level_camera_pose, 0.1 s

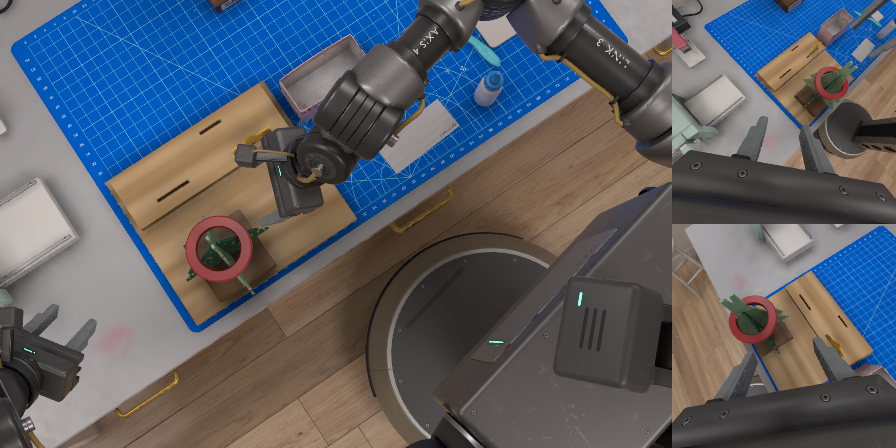R -115 1189 197, -51 85 -13, -25 0 97, 76. L -360 1119 11, 20 84 51, 93 0 -36, 44. Base. Camera 1415, -1 99 12, 100 1 0
R471797299449585487475500597076 L410780253520584551593500464044 B500500500

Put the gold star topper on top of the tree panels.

R472803312451585481465500594064
